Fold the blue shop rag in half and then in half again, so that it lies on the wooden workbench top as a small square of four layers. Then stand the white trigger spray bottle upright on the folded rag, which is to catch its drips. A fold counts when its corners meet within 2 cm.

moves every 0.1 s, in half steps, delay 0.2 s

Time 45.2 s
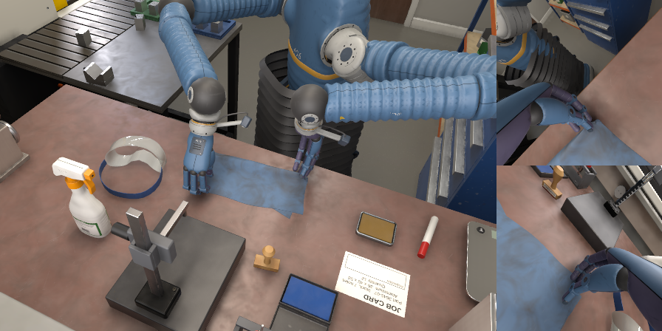C547 R483683414506598518471519406028t515519644i523561641m506563641r489565638e452628546 L548679422485594470459466415000t515469644i522457642m507457643r490459638e661599414

R492498475i501506502
R495500478i501506502
R494500481i501506502m500503501
hold
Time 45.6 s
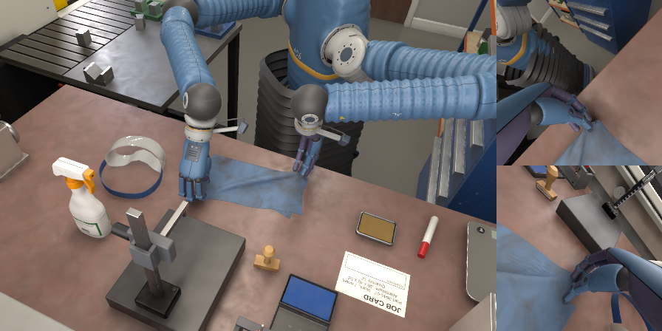C547 R482683408506598518471519406030t515519644i523563642m506563642r489565638e456629542 L548679422485594470459466415000t515469644i522457642m507457643r490459638e661599414

Ri500506502m500504501
hold
Rm499503501
hold
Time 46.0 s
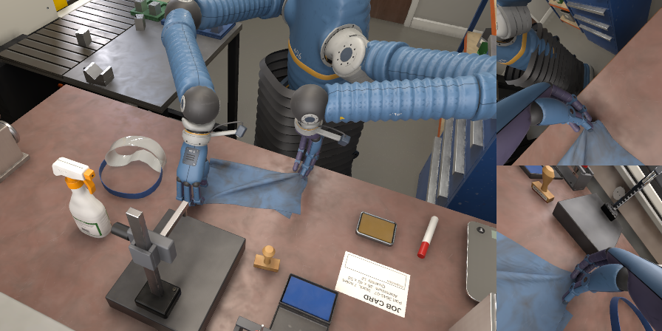C547 R481682405506598518471519406031t515519644i523564642m506565642r489565638e458630540 L548679422485594470459466415000t515469644i522457642m507457643r490459638e661599413

Ri500506501 L503496503t501485499i499505497m499504497r500497500
Rm500501501 L502494506t501496500i501494499m500494498r499490500
R500502503 L502492509t500508500i501483500m500486499r500481501
L503492510t500514500i501481501m500481500r500485500
Ri501505502m500501501 L505494509i500485501m500484500r501490499
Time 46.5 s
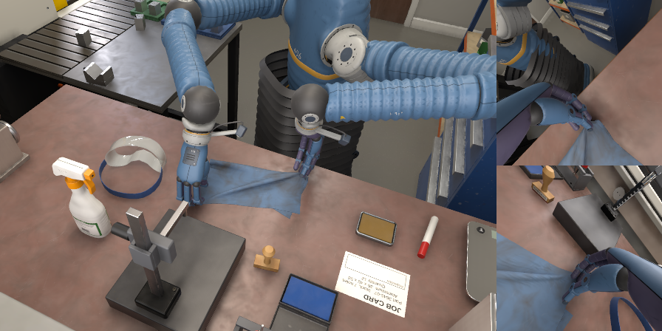C547 R481682405506598518471518406031t515519644i523565642m506565642r489565638e458630540 L548679422485594470459466415000t515467644i523453641m506454642r489452638e661599414

R500502503 L505494509m500491500r500493499
R500502503498500501500i501504502 L503488510
R501504504493500504500 L503480510
R501504507488500505500 L502470506503498500500
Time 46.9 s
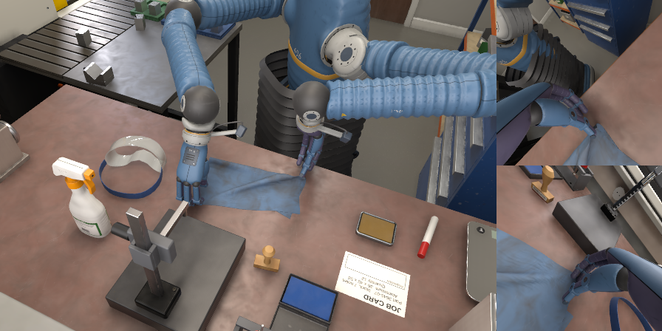C547 R481682405505598517471518406031t515519644i523565642m506565642r489565638e458630540 L549678424485594470459466415031t515481644i523435642m506436642r490437637e662599415

R501504507487500503500 L502460496509496498500
R501504507489500502500 L495462475516492494500
R502506506490500503500m500501500 L485474452522488492500e475518477
R501506504491500502500 L481490438528486489500e463526466
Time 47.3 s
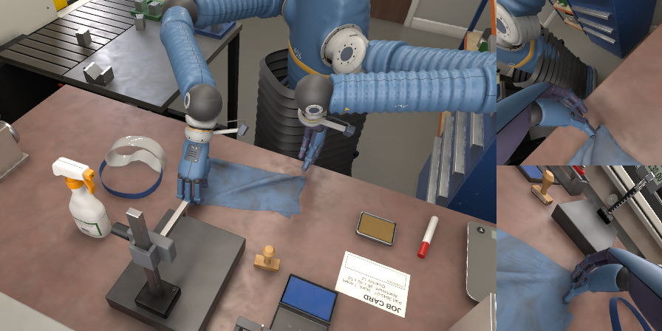C547 R481683406503600509471509405031t515519644i523565643m506565643r489565638e455630543 L550672423487596473460470413031t515482644i523435642m506435642r489435637e663598416

Rm501500500 L482502433529486491500
Ri501505501 L484510435529486491500
L486518438528486489500
L489520447526488491500
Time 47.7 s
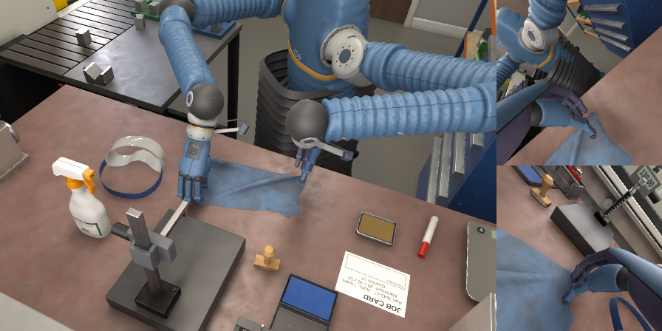C547 R481683406501600503471504404031t515518644i523564642m506565642r489565638e452630546 L546671411496600493468492406031t515482644i523435642m506435642r489435637e657603410

L490518458520490493500
Rm499500500 L493512474512492495500e477528480
L497504490
L500498500
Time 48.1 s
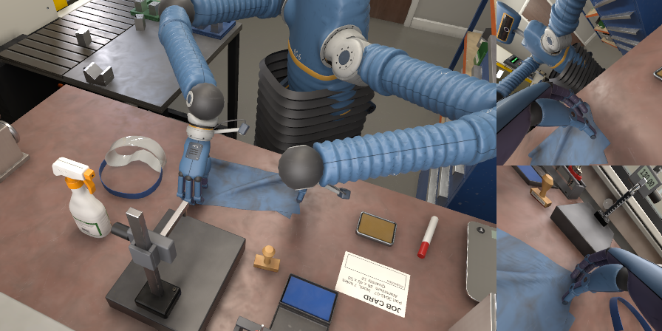C547 R481683406501600504471504404032t515518644i523565642m507565642r489565638e452630546 L544676401502599511476511404031t515482644i523435642m506435642r489435637e651612403

L500494503500500500500
Ri500504502 L501496502
Rt500502500i500501501m500499500r500498500 L501500502
Rt500505500i500496500m500495500r500495500 L500512500
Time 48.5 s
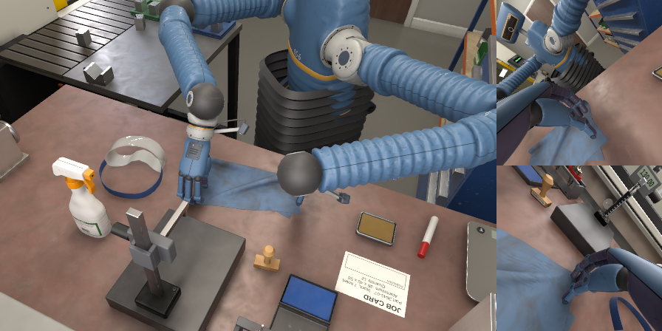C547 R481683406501600504471504404031t515519644i523565642m506565642r489565638e452630546 L543676400503599512477512403031t515482644i523435642m506435642r489435637e649613402

Ri500495500r500495500 L496524498
Rt500505500i500495500m500495500r500495500 L496528498
Rt500505500i500495500m500495500r500495500 L500520500
Rt500505500i500496500m500495500r500495500 L503510503
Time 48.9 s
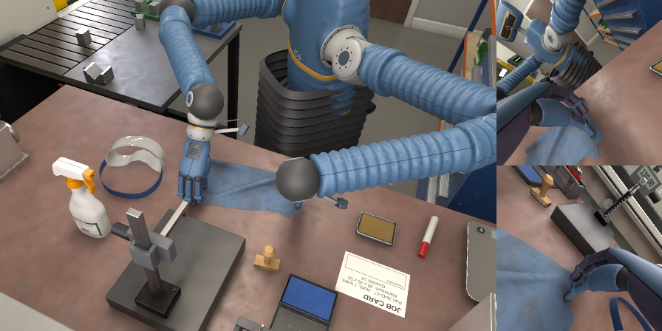C547 R481683406502600504471504404024t515522644i523561642m506560642r489560638e452630546 L543680400503599512477512403031t515482644i523435642m506435642r489435637e649615401

Rt500505500i500496500m500495500r500494500 L501502502
Rt500505500i500496500m500495500r500494500 L499502498
Ri500496500m500495500r500494500 L497502490
Rt500505499i500496500m500495500r500494500 L493502482
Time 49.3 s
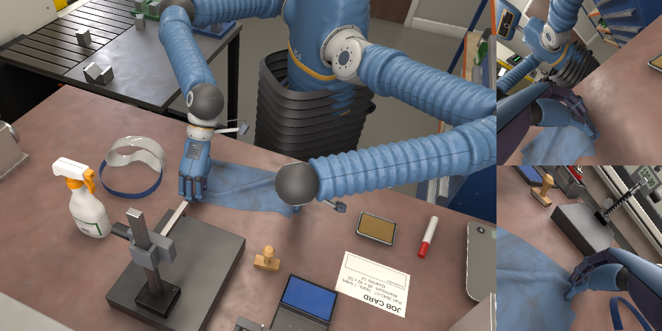C547 R481683406502600504471504404015t514525644i523556642m506554642r489554638e452630546 L543682399503599512477512403031t514481644i523435642m506435642r489435637e649616401

Ri500496500m500495500r500494500 L491502474
Rt501505499i500496500m500495500r500494500 L488502468
Rt501505499i500496500m500495500r500495500 L486502465t500504500e477540480
Rt500505500i500496501m500495500 L486502462
